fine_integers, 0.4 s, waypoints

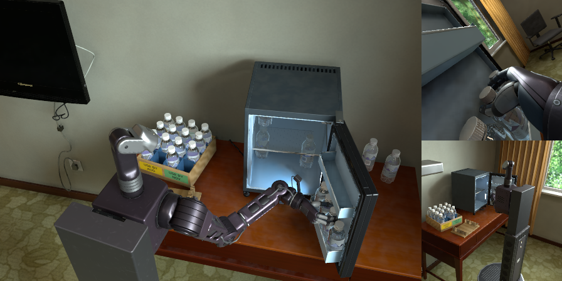R 421 -548 229, 38 -91 -15, -92 -38 0, 42, tips 13 12 104, 20 66 106, 5 67 105, -8 34 55, -18 32 50. Base. Camera -616 -550 1425, 69 30 -66, 38 -93 -3
42142,-54847,22910,16199,-10825,13960,4194,1258,1199,10448,1975,6618,10579,503,6689,10524,-833,3396,5523,-1825,3241,5041,0,0,0

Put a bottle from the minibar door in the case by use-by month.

42141,-54857,22891,16204,-10826,13955,2570,1265,1933,10451,1976,5466,10582,501,5815,10525,-838,3398,5522,-1805,3235,5044,0,-4,0
